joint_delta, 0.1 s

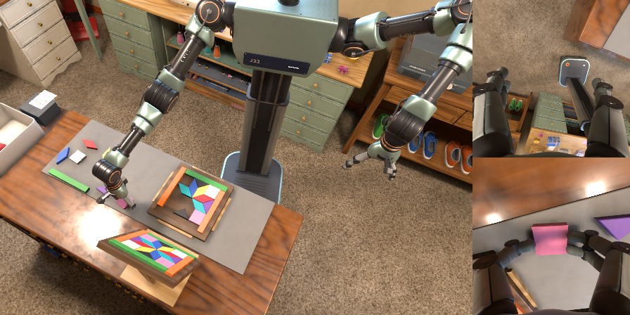R joints 42 25 29 19 -75 95, 559 -493 921, 0 0 -100, -46 -89 0, 43, tips 0 -31 130, 12 29 131, -12 29 131. L joints -23 136 122 -61 47 -60, 412 362 1226, 0 0 -100, 0 -100 0, 126, tips 0 75 145, 12 -74 147, -12 -74 147. Torso joints 916. Base. Camera 1004 -24 2084, -54 -5 -84, -18 98 6

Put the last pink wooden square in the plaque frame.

R501500497500502499484t500504498i500497500m500498499 L499501500501499499500 B500500500
